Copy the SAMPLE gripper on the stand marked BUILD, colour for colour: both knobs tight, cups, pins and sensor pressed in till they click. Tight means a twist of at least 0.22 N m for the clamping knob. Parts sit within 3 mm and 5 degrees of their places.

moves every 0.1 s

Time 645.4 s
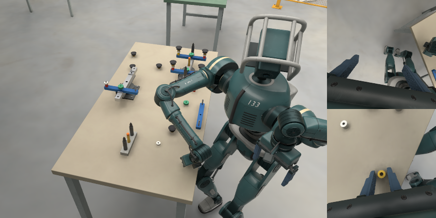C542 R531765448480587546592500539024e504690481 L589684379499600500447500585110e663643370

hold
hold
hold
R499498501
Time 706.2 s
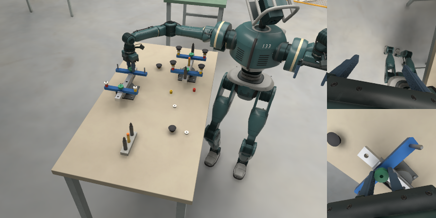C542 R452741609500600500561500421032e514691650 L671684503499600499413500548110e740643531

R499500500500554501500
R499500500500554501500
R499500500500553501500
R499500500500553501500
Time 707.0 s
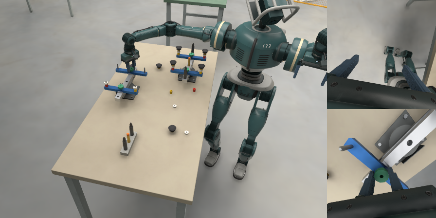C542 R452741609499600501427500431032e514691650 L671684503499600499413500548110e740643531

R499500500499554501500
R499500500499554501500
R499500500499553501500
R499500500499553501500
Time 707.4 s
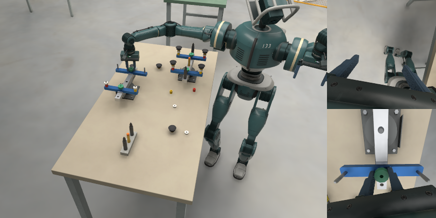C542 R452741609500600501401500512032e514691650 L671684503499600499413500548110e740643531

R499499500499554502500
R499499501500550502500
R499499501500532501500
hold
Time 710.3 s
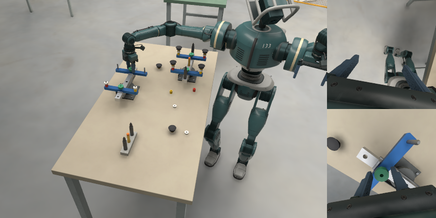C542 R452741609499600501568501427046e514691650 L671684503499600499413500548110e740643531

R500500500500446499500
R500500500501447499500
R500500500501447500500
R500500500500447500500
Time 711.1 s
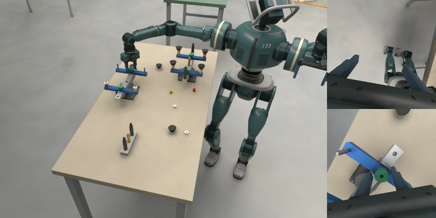C542 R452741609499600501574501567046e514691651 L671684503499600499413500548110e740643531

R500500500501446499500
R500500500500446500500
R500500500500447500500
R500500500501447500500
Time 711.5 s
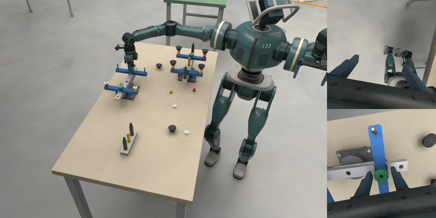C542 R452741609499600500505500600046e514691651 L671684503499600499413500548110e740643531

R500500500501451500500
R500500500500469500500
R500500500500488500500
hold
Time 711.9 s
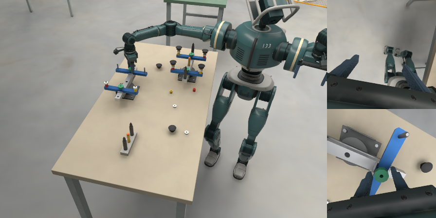C542 R452741609499600501459499591046e514691651 L671684503499600499413500548110e740643531

hold
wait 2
R500499500
hold
hold
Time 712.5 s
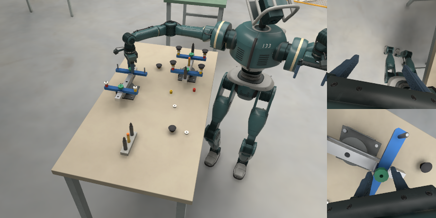C542 R452741609499600501459499591046e514691651 L671684503499600499413500548110e740643531

hold
R500500500500500500460
R500500500500500500460
R500500500500500500460
R500500500500500500465
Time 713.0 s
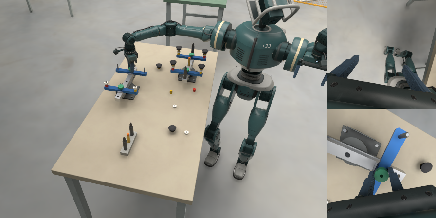C542 R452741609499600501459499591033e514691651 L671684503499600499413500548110e740643531

hold
hold
R500500500500512500500
R500500501500533500500
R500500500499548500500
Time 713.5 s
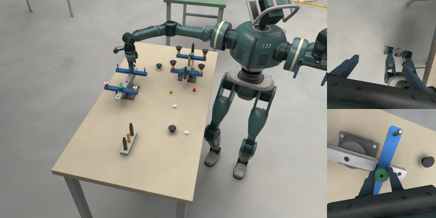C542 R452741609499600501479499598032e514691651 L671684503499600499412500548110e740643531

R500500500499553500500
R499500500499554500500
R499500500499554501500
R499500500499555501500
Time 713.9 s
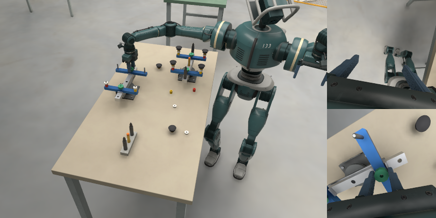C542 R452741609499600501554500584032e514691650 L671684503499600499413500548110e740643531

R499500500499554501500
R499500500499554501500
R499500500499555501500
R499500500499555501500
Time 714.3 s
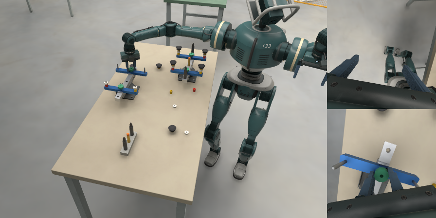C542 R452741609500600501598500520032e514692650 L671684503499600499413500548110e740643531

R499500500499554501500
R499500500499554502500
R499500500499554502500
R499500500500555501500
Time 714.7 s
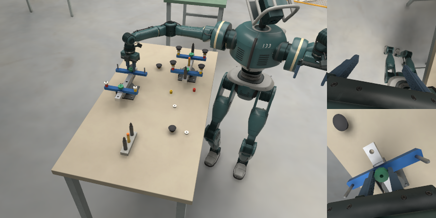C542 R452741609499600501588501453032e514691651 L671684503499600499413500548110e740643531

R499500500500555501500
R499500500499544501500
R499500500499523501500
R499500500500508500500
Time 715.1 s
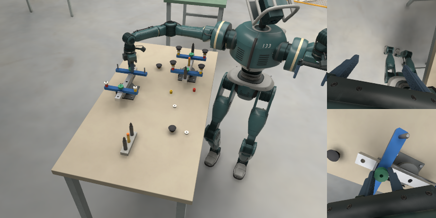C542 R452741609499600500540501409032e514691651 L671684503499600499412500548110e740643531

hold
hold
hold
R499500501500502501520
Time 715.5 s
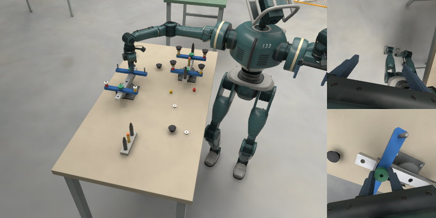C542 R452741609499600500539501408032e514692650 L671684503499600499413500548110e740643531

hold
R500500500500501500500
hold
hold
hold
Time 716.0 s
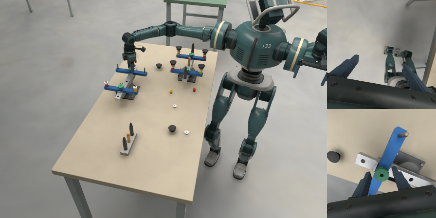C542 R452741609499600500538501408052e514691651 L671684503499600499413500548110e740643531

R501492500
R504479500500500499500
R513470502501500498500
R527471505502500495500
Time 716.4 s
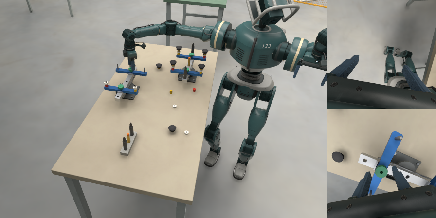C542 R454733609500600501538500408052e514689652 L671684503499600499413500548110e740643531

R539476506503499493500e511467520
R548481504503499491500e514468520
R552491501504500490500e513475517
R552503497504500489500
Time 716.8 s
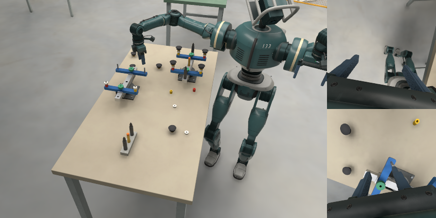C542 R470726611509599505539501408052e520676660 L671684503499600499412500548110e740643531

R550515492504499489500
R546525488504499490500
R543530484504500490500
R539530480503500490500
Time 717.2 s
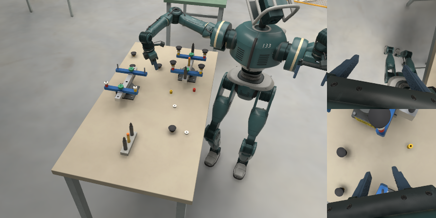C542 R492734606525596512540501408052e521674661 L671684503499600499413500548110e740643531

R537529476503500490500
R535529473504499491500
R533529470504499492500
R530528467503500492500
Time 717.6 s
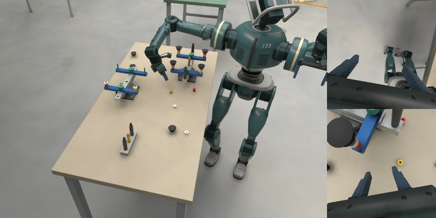C542 R507747595537591518540501409052e515687654 L671684503499600499413500548110e740643531

R525524469503500492500
R520519474502500494500
R513512483501500497500
R505505492500500499500
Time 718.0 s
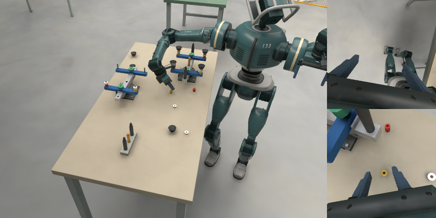C542 R515755585545587521541501409052e513701644 L671684503499600499413500548110e740643531

hold
R500500500
hold
hold
Re498492499
